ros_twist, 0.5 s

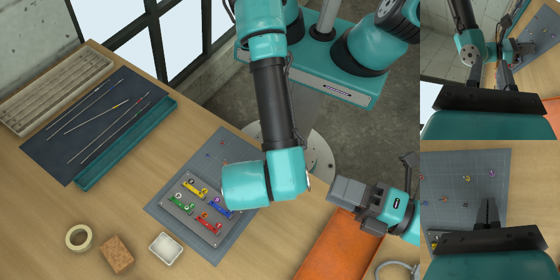R 623 57 886, -49 -1 -87, -1 100 0, 1. L 636 206 1038, 4 -100 -1, -20 0 -98, 30. Camera 1000 149 1630, -49 -27 -83, -49 87 0

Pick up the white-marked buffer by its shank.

right_twist: {linear: {x: 0.003, y: 0.006, z: 0.101}, angular: {x: 0.50, y: -0.08, z: -0.19}}
right_gripper: {position: 0.000}
left_twist: {linear: {x: 0.000, y: 0.000, z: 0.000}, angular: {x: 0.00, y: 0.00, z: 0.00}}
left_gripper: {position: 0.030}
